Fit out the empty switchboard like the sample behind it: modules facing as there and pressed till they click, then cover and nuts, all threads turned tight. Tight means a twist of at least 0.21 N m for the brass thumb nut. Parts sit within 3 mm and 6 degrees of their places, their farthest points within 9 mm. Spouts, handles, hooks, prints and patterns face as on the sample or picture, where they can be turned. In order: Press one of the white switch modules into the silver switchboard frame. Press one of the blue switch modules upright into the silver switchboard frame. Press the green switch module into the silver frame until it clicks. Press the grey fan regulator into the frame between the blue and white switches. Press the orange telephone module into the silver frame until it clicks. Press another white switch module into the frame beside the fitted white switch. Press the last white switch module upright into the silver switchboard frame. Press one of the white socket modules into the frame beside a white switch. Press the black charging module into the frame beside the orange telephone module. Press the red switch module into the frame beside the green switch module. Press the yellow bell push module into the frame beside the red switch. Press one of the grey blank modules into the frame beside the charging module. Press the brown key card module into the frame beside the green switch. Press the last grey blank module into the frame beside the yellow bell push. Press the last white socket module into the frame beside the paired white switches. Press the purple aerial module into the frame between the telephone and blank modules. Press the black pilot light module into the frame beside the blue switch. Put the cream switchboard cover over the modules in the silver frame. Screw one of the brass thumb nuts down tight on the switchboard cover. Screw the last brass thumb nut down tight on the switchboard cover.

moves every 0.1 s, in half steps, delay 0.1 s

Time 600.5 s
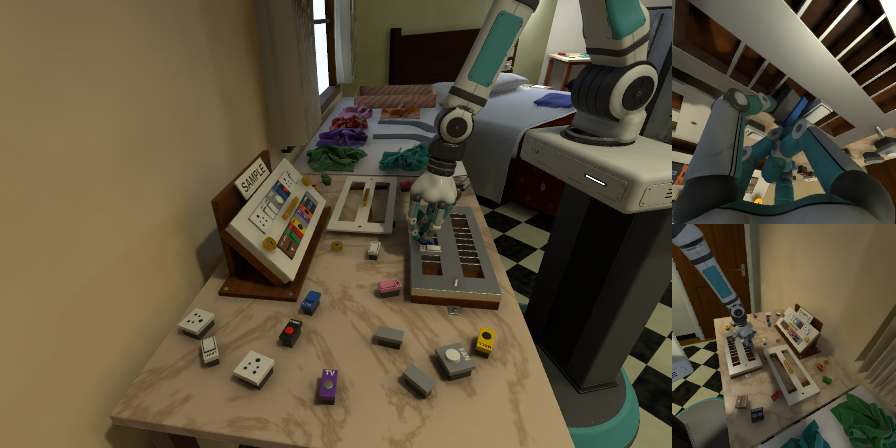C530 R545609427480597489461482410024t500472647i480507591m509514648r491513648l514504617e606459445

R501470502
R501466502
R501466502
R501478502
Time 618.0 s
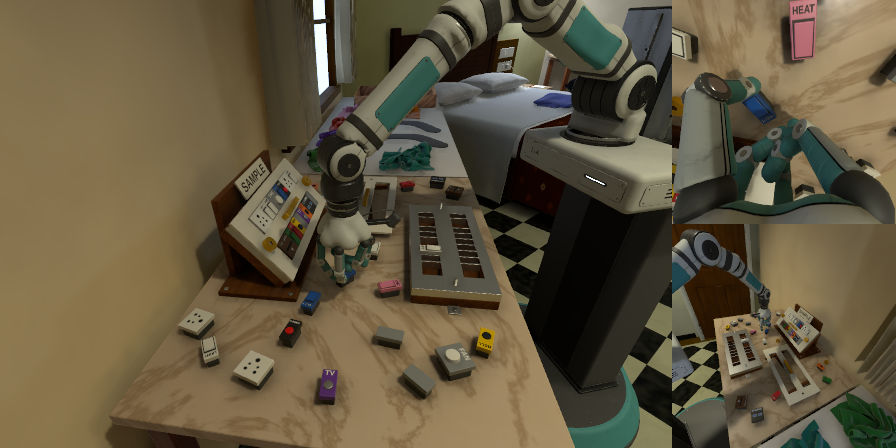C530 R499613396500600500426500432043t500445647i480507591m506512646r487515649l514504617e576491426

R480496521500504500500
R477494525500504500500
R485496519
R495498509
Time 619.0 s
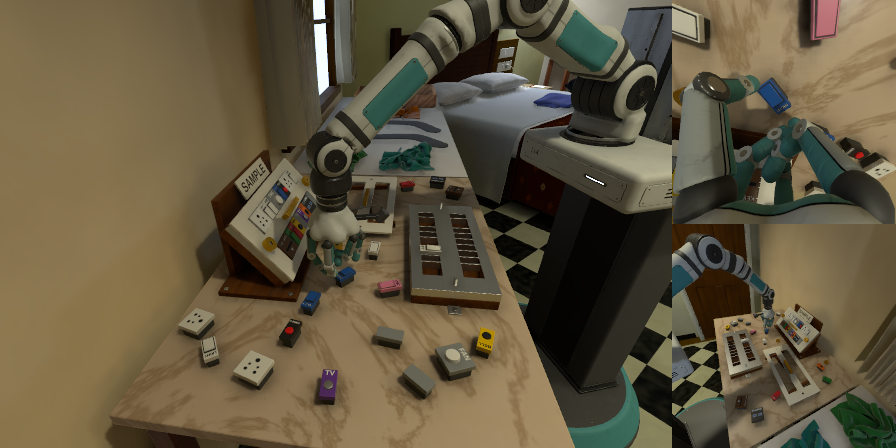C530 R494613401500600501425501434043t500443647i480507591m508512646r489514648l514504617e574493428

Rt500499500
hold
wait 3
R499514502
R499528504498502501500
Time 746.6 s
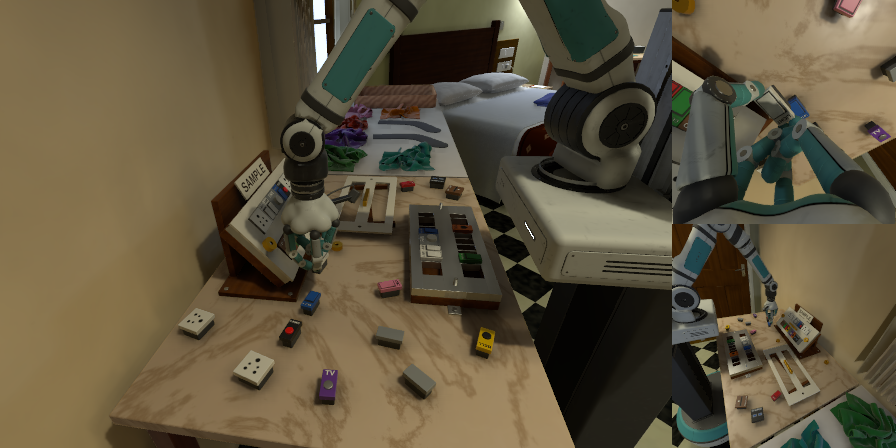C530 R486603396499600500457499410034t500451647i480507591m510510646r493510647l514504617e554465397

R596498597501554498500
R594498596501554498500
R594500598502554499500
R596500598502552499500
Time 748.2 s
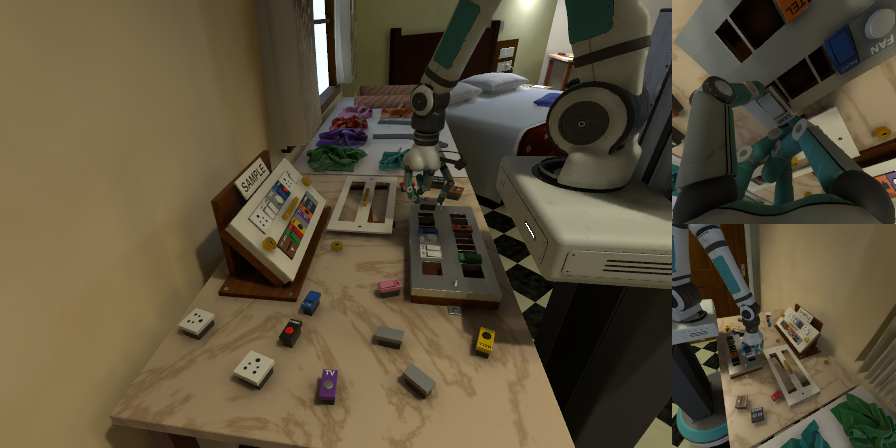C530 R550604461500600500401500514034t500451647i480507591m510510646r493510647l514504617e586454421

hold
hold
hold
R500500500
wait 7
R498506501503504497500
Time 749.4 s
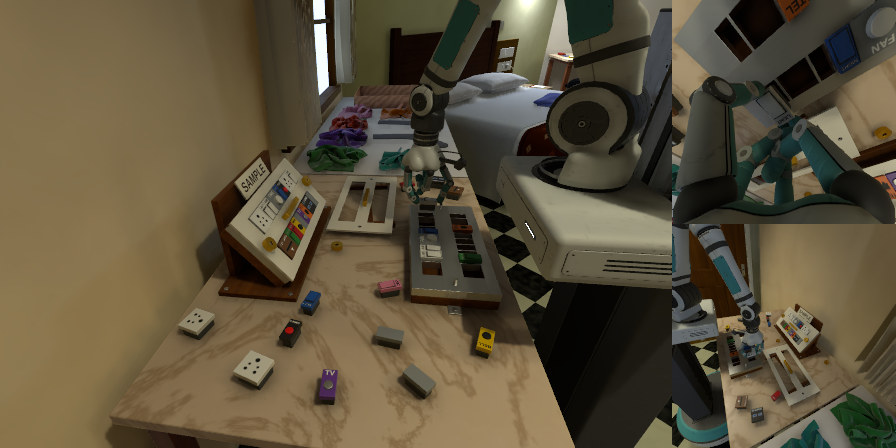C530 R550604461500600500401500514034t500451647i480507591m510510646r493510647l514504617e585454421

R495512503504506495500
R497518503501504496500
R501522502501502498500
R502520501
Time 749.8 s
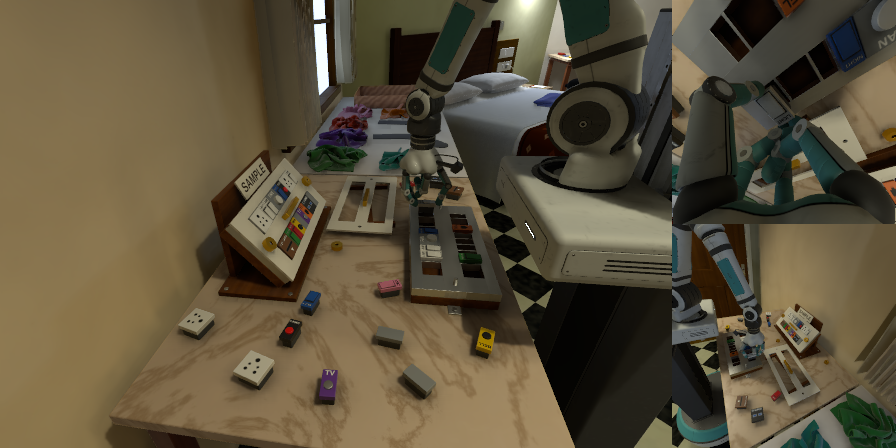C530 R549606462503600502402502517034t500451647i480507591m510510646r493510647l514504617e582455424

R500514500
R501510498
R500510500
R500512500m498505502r497503501
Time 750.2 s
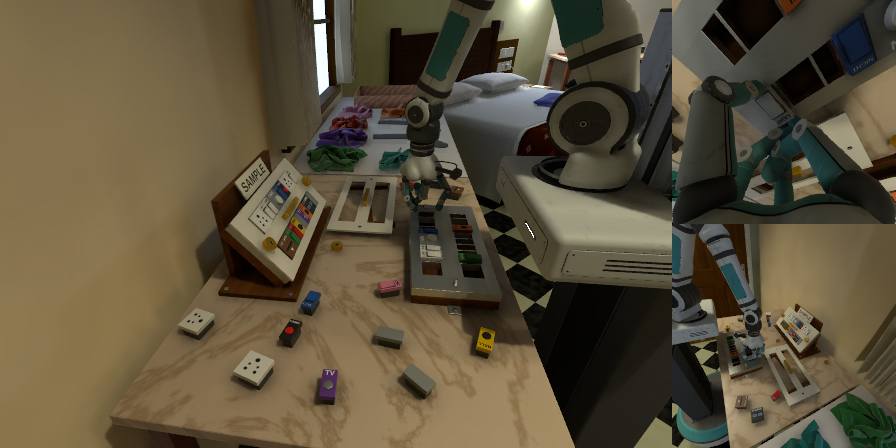C530 R550610462503600502402503517033t500450647i480507591m509509645r494509646l514504617e580457426

R500512500m497506502r497503500
Rm497506502
Rm500502501r497503501
R498500501m501498500r499501501
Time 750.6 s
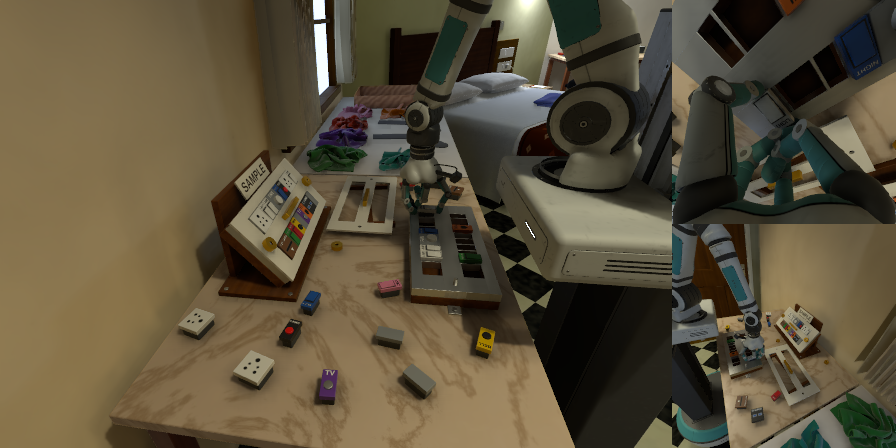C530 R550612462504600502402503517037t500451647i480507591m506514647r491512646l514504617e578458428

Rm502497499r501500500
Rr502499500
hold
R500500500500500500500r501499500
hold
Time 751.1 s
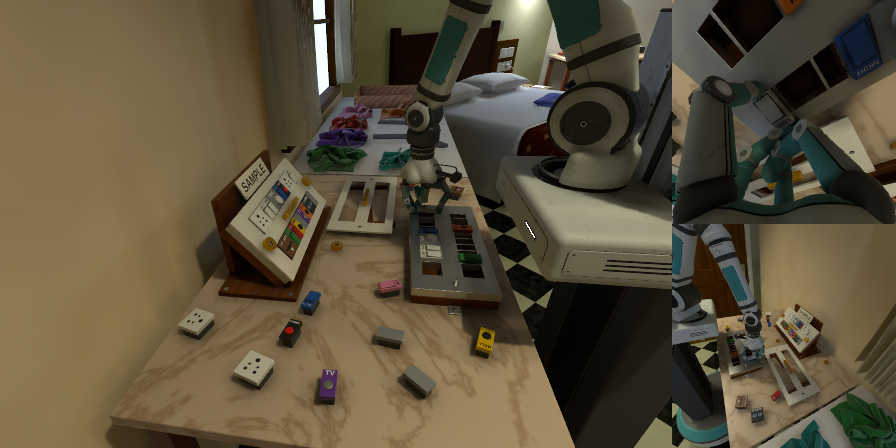C530 R550612462504600502402503517036t500451647i480507591m508511646r491512647l514504617e578458428

hold
hold
hold
R498492501
R498488501
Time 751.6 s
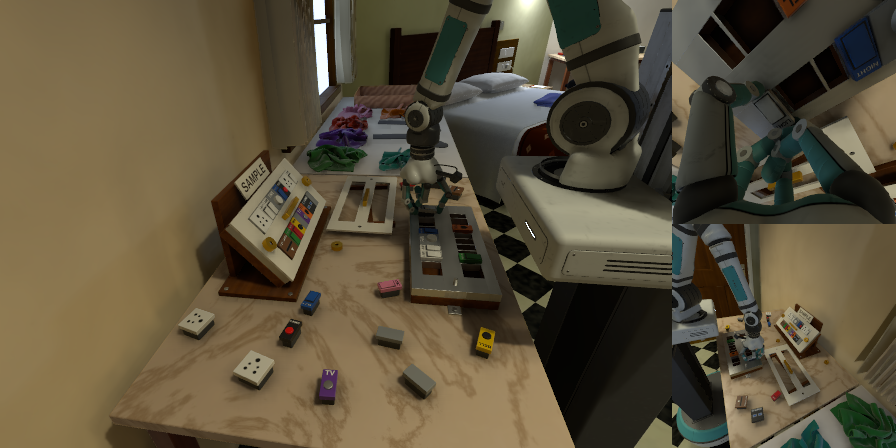C530 R550612461504600502402504517035t500451647i480507591m508511646r492512647l514504617e578458428

R498490501
R500496500r499498499
Rm500497500r499497499
Rm500496500r499495498
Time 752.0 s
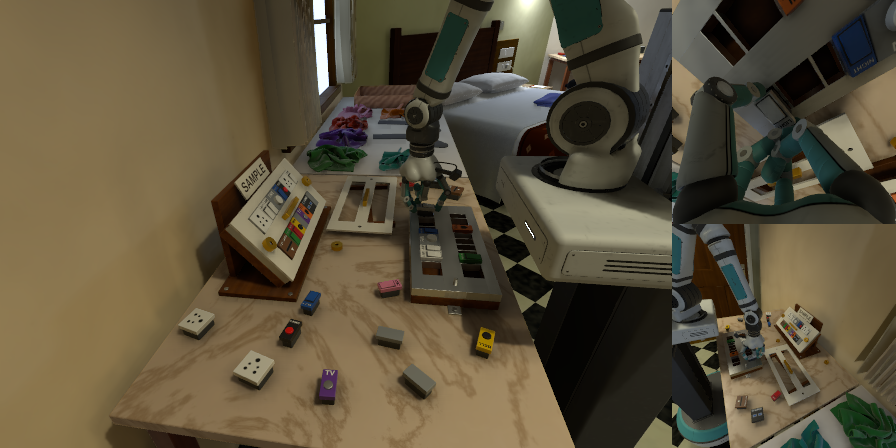C530 R550610462504600502402503517036t500453647i480507591m508513647r492513647l514504617e579457426

Rm500495499r500494498
R500498500500502494500m500495498r500494497
R500498500497502487500m501495498
R502498501498502485500
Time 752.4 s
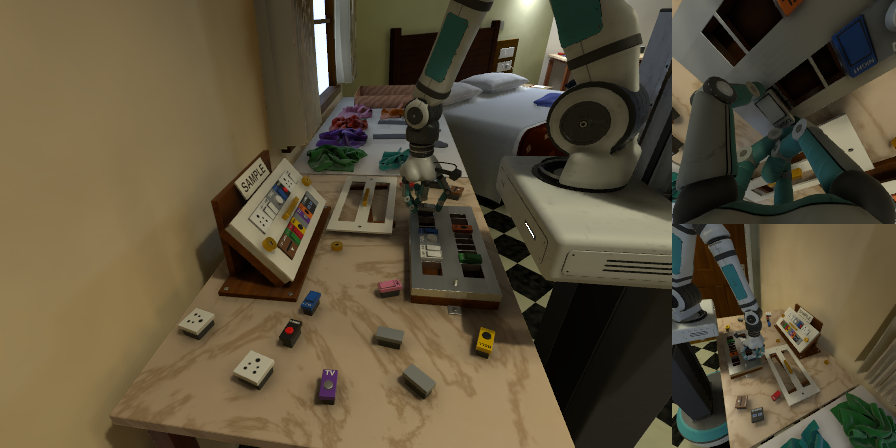C530 R550610462506600502402505518035t500452647i480507591m508511647r491511646l514504617e579457427

R502498501500502485500
R502502501
R502506501499500498500
R502504501
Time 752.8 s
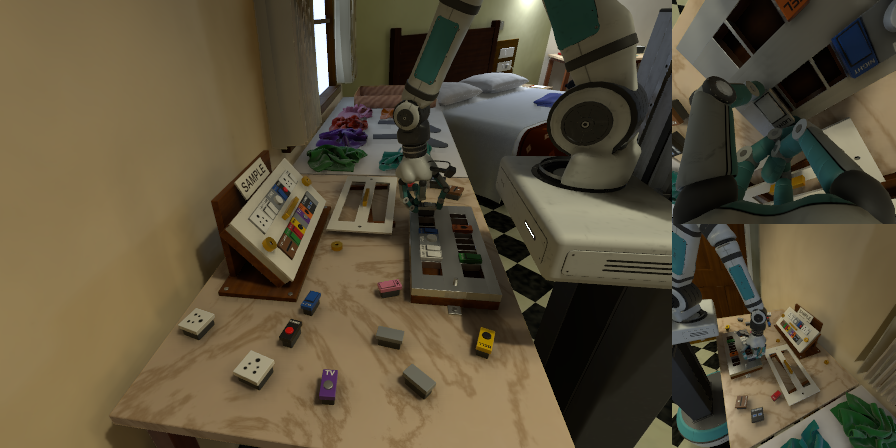C530 R550610462515599501403515519034t500451647i480507591m508510647r491510646l514504617e576459428

R500502500
hold
hold
hold
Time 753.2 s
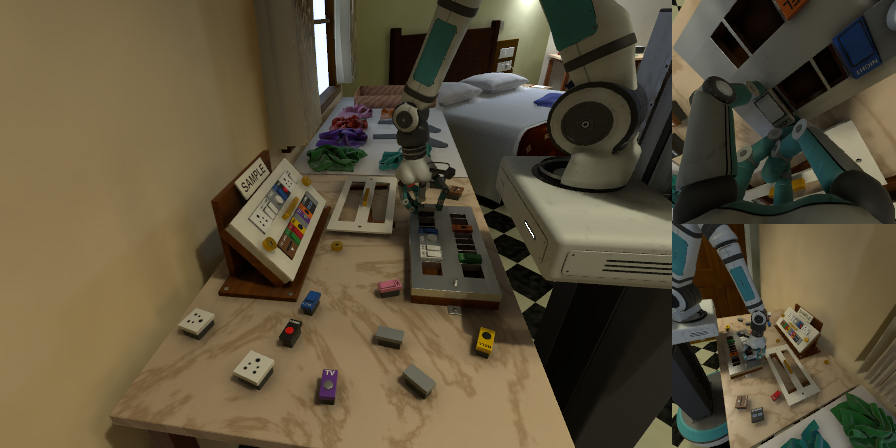C530 R550611462516599500403515519034t500451647i480507591m508510647r491510646l514504617e575460428

R500500500t500503500m500501500r502501501l501501498
Rr502501500
R500500500
R500500500m499498499r500499500
Rr499499500
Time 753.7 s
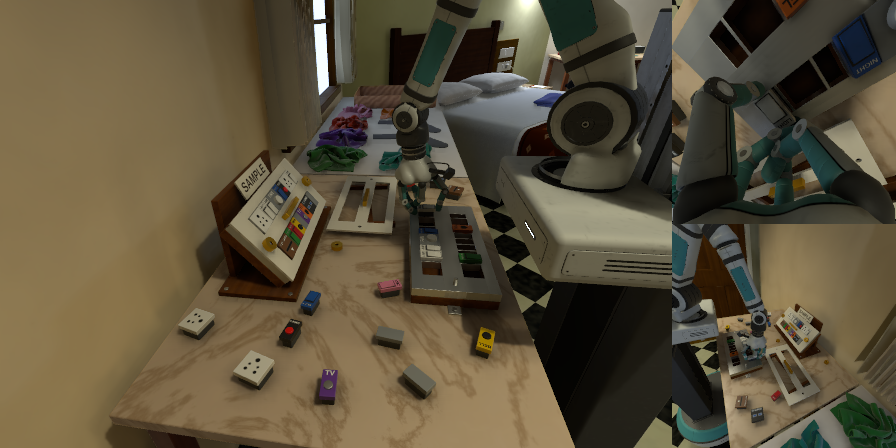C530 R550612462515599500403515519035t500452648i480507591m509512647r493512646l514504617e575460429

hold
Rt500496501m500500499
Rm500501500r499499500
Rt500496500
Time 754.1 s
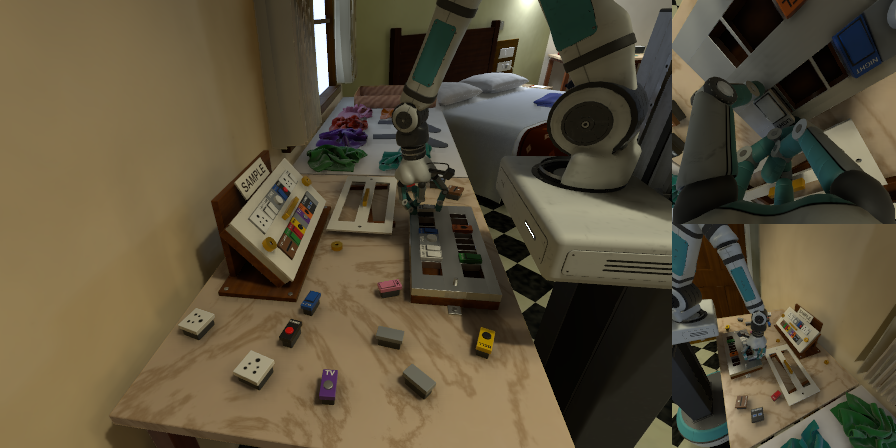C530 R550612462515599500403515519036t500450648i480507591m508511647r492512647l514504617e575460429

Rt500497500
Rm500499500
Rt500498499r501500500
hold
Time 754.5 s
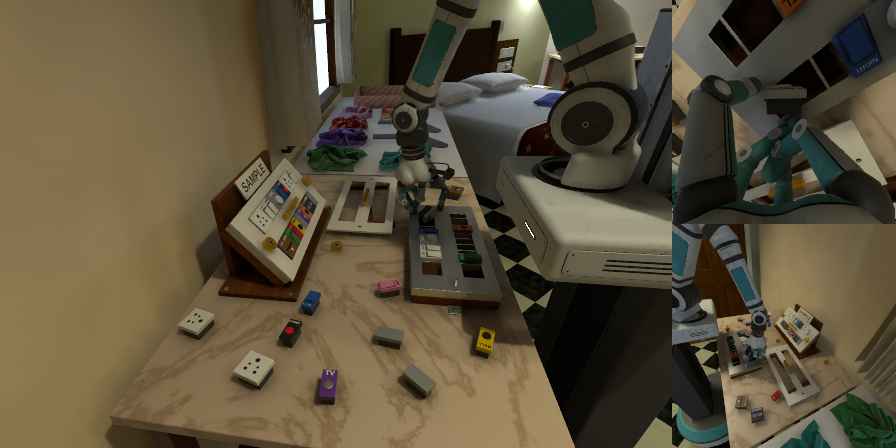C530 R550612462515599500403515519039t500446648i480507591m508512647r491511647l514504617e575460429

Rt500498499
hold
Rt500498499
hold
Rt500498499
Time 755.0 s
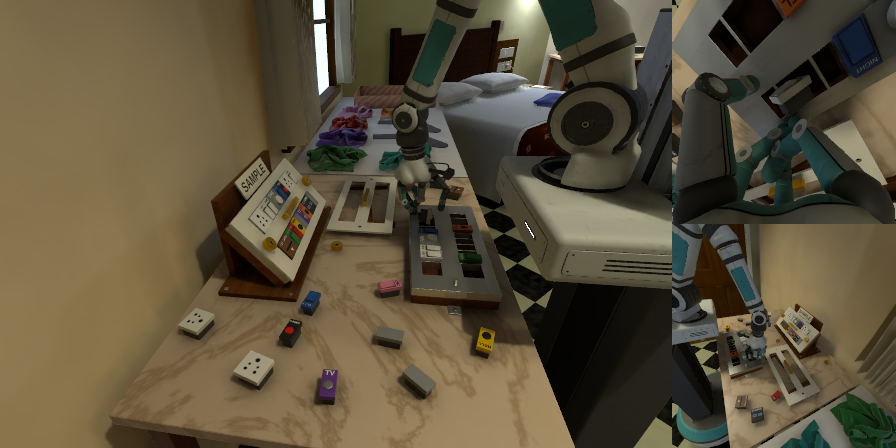C530 R550612462515599500403515519040t500443647i480507591m508511647r492511647l514504617e575460429

hold
Rt500504500
Rt500504500
hold
Rt500504500
hold
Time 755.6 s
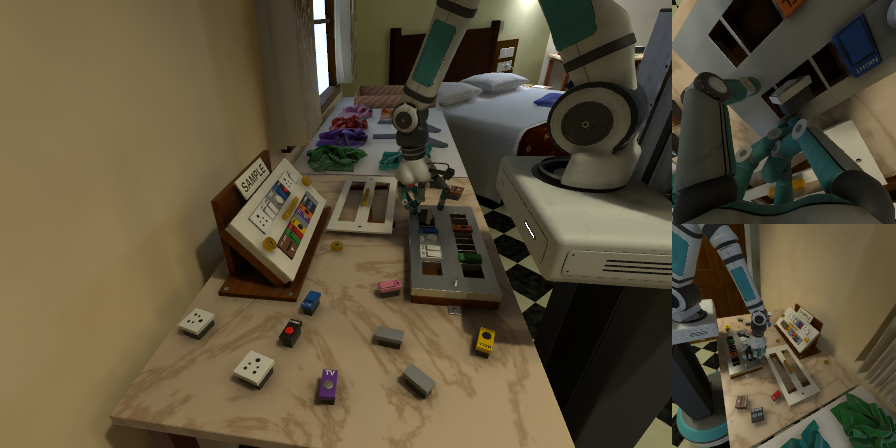C530 R550612462515599500403515519039t500446646i480507591m508511647r492511647l514504617e575460429

Rt500503500
Rt500503500
Rt500503500
Rt500503500
Rt500503500
Rt500503500
Rt500503500
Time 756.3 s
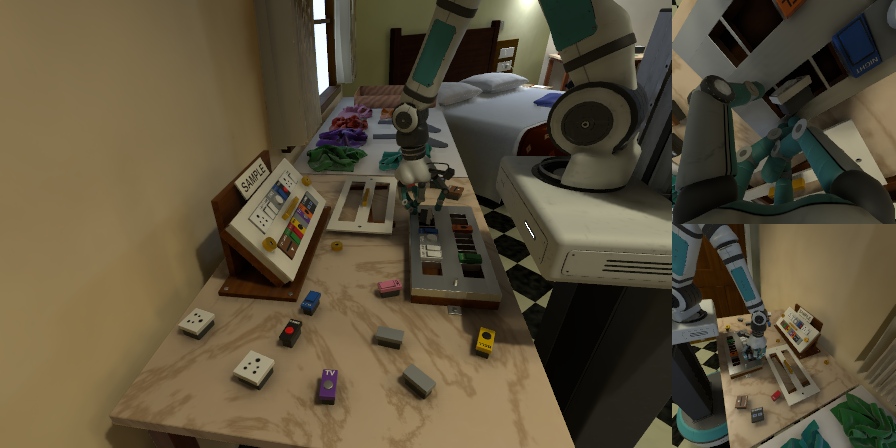C530 R550612462515599500403515519034t500453646i480507591m508511647r492511647l514504617e575460429

Rt500503500
R501498498502502501500t500501500l504502495
R503498490508508502500
R505498481513514506500
R504498476517516507500l503501496
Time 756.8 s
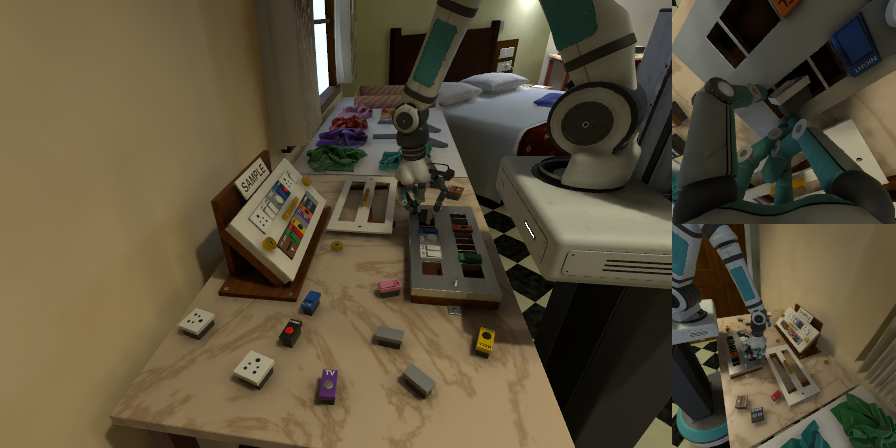C530 R550612461515599502403514522032t500455646i480507591m508511647r492511647l514504617e575459428

R504500478517514505500
R503500488510508503500
R503500497
R502500501500502500500m500501500
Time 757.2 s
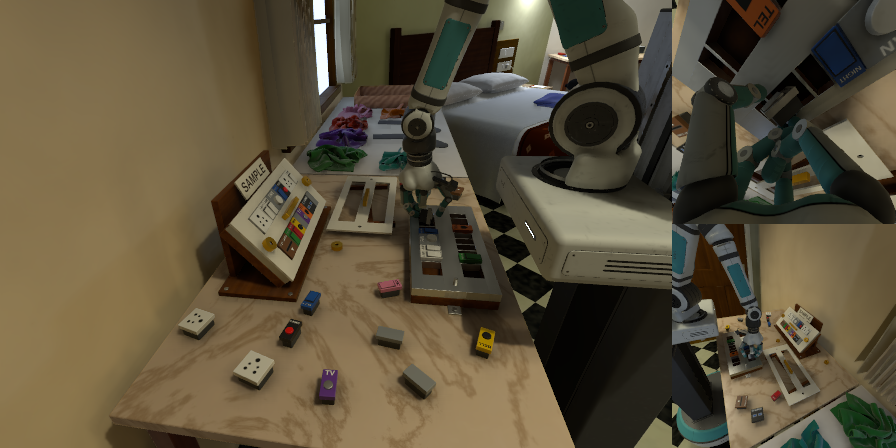C530 R550612457512599512406508532032t500455646i480507591m508511647r492511647l514504617e576457423

hold
hold
Rt500506501
Rt500503503
Rt500503503
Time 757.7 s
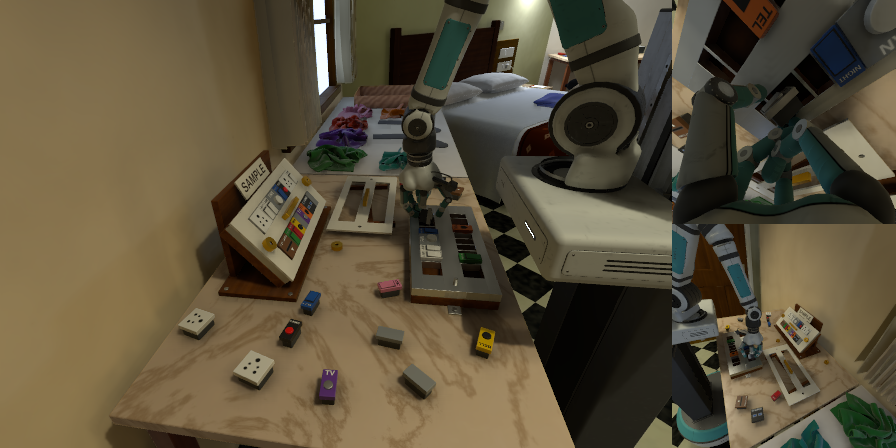C530 R550612457512599512406508533032t500456647i480507591m508512647r492511647l514504617e576457423

Rt500505501
Rt500508500
Rt500509499
Rt500509499
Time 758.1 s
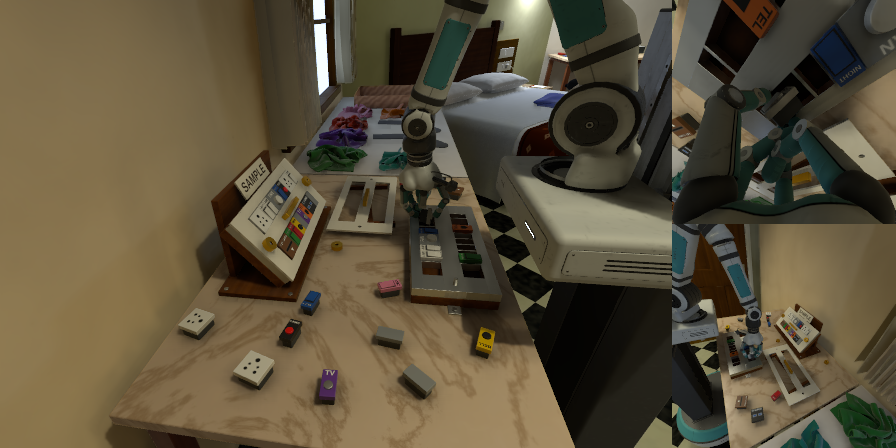C530 R550612457512599512406508533027t500463649i480507591m508512647r492511647l514504617e576457423

Rt500509499
Rt500510497
Rt500512496r499499499
Rt500512496m500499500r498498499
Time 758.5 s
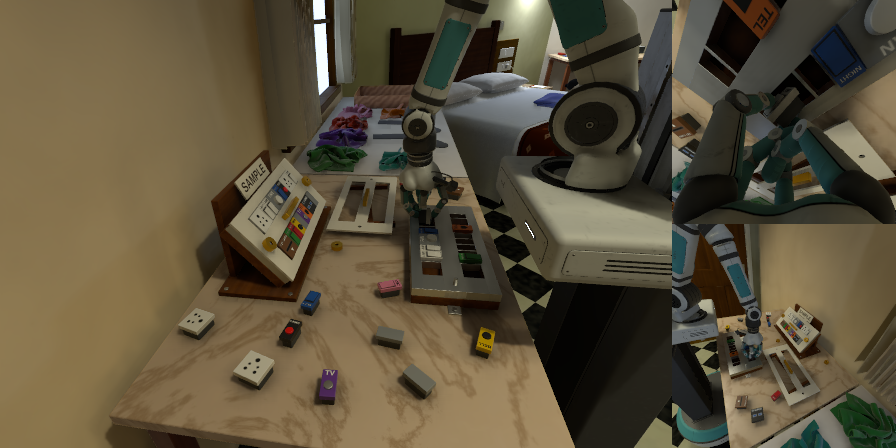C530 R551612457512599512406508533024t500469649i480507591m508512647r492513647l514504617e576457423

Rt500512496m500497499r498496498
Rt500512496m499495499r498493498
R500496500t500512496r500492498
R502494501
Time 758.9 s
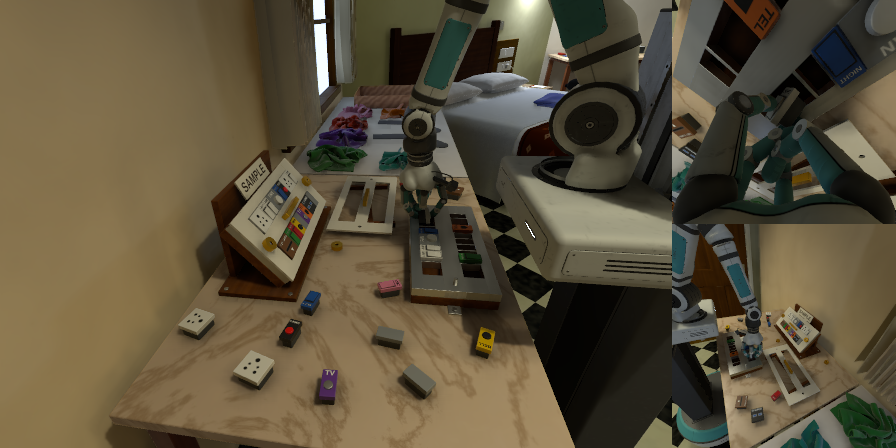C530 R551612457512599512406508533024t500473649i480507591m510514648r490512647l514504617e576457423

R503488503
R503480505
R503474505t500503498m497496498r504504500
R504470507r504505500
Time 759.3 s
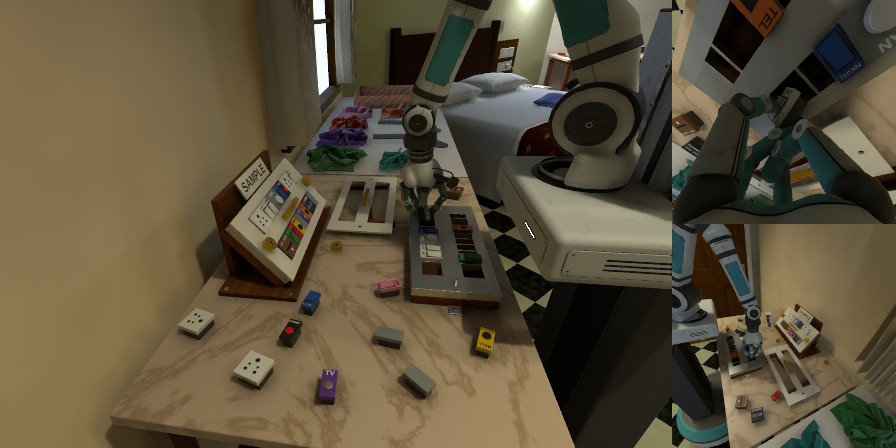C530 R551609458512599512406508533023t500475648i480507591m511516650r489509647l514504617e578456421

R503466511t500502499r503505500
R503470513t500503499r503505500
R505482514498498499500t500504498m497496498r504503500
R505494520494496500500r504501499
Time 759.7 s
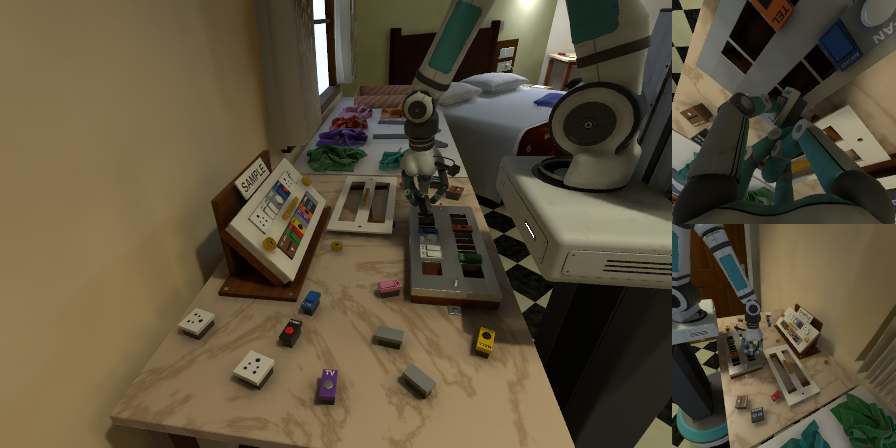C530 R551602460512599512406508533025t500475648i480507591m512517650r491513647l514504617e584454418

R510498540486492505500
R514498562478488506500
R518500578472484505500
R521506591468480504500
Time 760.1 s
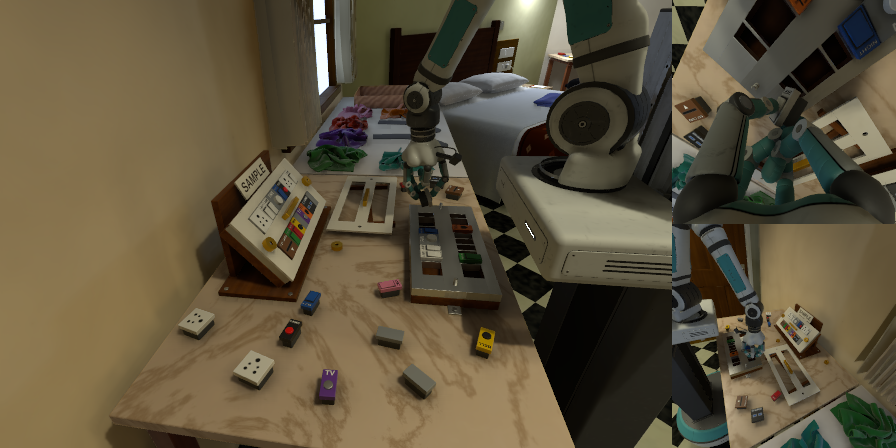C530 R553602468509600502404508527025t500476647i480507591m513517650r493515647l514504617e585455424

R523510598465478505500
R522526595466478503500
R520548588466480501500
R516556571473484499500
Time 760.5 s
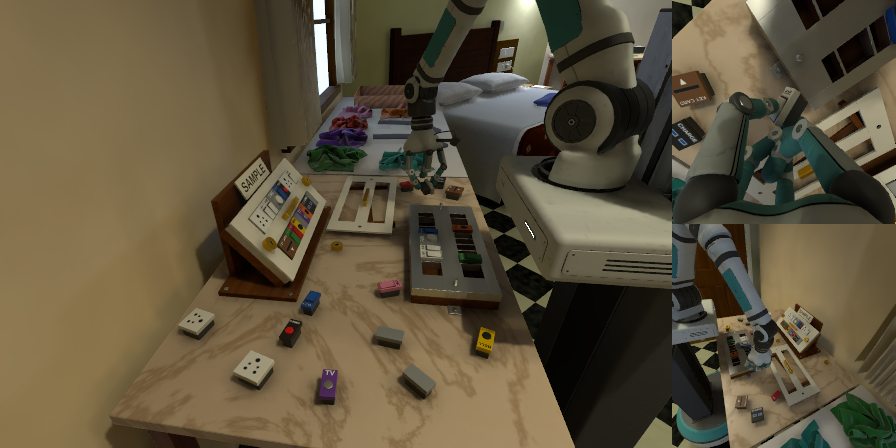C530 R558605488507597477401510509025t500476647i480507591m513517650r493515647l514504617e582465445

R510550546484490500500
R506532524494494500500
R502512507
R502500499
